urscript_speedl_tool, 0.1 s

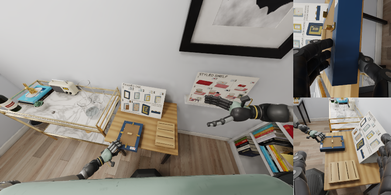R 315 415 278, -90 34 28, 27 -7 96, 126, tips 0 -75 145, 23 74 147, 0 74 147, -23 74 147. L -210 837 228, 65 31 69, -6 93 -36, 39, tips 0 30 144, 23 -24 145, 0 -27 146, -23 -31 146. Base. Camera 843, 0 75 66, 100 0 0

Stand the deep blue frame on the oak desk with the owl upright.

speedl(in_tool([0.000, 0.000, 0.000, 0.00, 0.00, 0.00]), a=5) # right
rq_move(0) # right
set_thumb([0.000, 0.000, 0.000]) # right
set_index([0.000, 0.000, 0.000]) # right
set_middle([0.000, 0.000, 0.000]) # right
set_ring([0.000, 0.000, 0.000]) # right
speedl(in_tool([0.008, -0.119, -0.023, -0.51, -0.02, -0.29]), a=5) # left
rq_move(207) # left
set_thumb([0.000, 0.000, 0.000]) # left
set_index([0.000, 0.000, 0.000]) # left
set_middle([0.000, 0.000, 0.000]) # left
set_ring([0.000, 0.000, 0.000]) # left
set_base([0.000, 0.000, 0.00])
